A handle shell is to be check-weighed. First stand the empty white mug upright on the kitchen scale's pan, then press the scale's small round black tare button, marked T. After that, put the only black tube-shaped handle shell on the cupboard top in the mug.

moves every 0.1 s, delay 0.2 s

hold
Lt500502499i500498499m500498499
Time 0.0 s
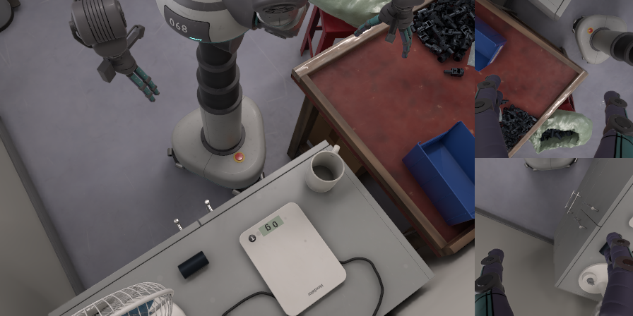C568 R449657346500600500590500456083t500450596i508549597m492549597e434618399 L569659371500600500410500544083t500550596i508451597m492451597e513615365

Lt500509496i500491496m500491496
Lt500517489i500483489m500483489
Lt500520485i500480485m500480485
Lt500515486i500484486m500484486
Li500490491m500490491
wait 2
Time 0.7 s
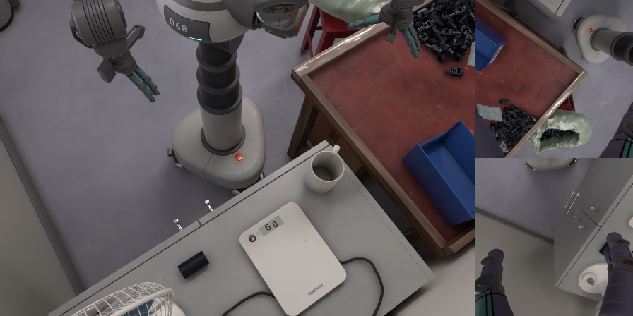C568 R449657346500600500590500456083t500450596i508549597m492549597e434618399 L569659371500600500410500544083t500570582i508429582m492429582e513615365

Lt500503497
L499503497499501501500t500497503i500503503m500503503
L497508493498501501500t500493506i500507506m500507506
L495515487497502502500t500490508i500510508m500510508
L492522481495503503500i500511508m500511508
L490529475493504505500i500511508m500511508
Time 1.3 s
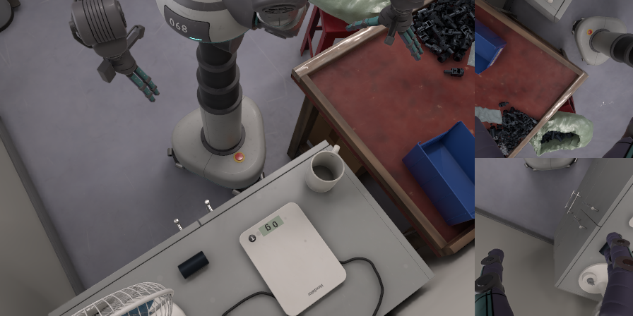C568 R449657346500600500590500456083t500450596i508549597m492549597e434618399 L568661369499600498411500545083t500566586i508432584m492432584e513615364

L489534471492505505500t500495504i500504503m500504503
L488536469491506506500t500496503i500504503m500504503e505505490
L487536469491506506500t500495503i500503501m500503501
L487536468491505506500t500498501i500503502m500503502
L487537468491505505500
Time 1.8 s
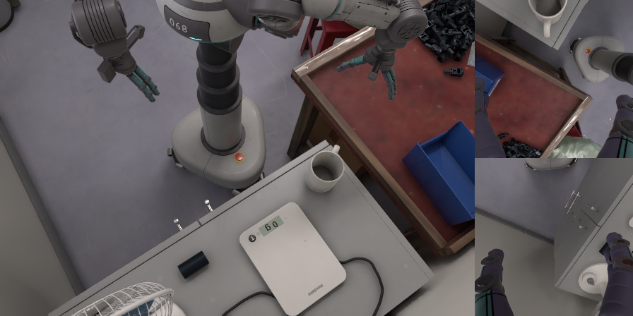C568 R449657346500600500590500456083t500450596i508549597m492549597e434618399 L562678354489598485415499553083t500557592i508442592m492442592e515618360

L488537469491505505500e517509488
L488535470491506506500e519511486
L490530473492505505500
L491525478494504504500
L494518485496503503500
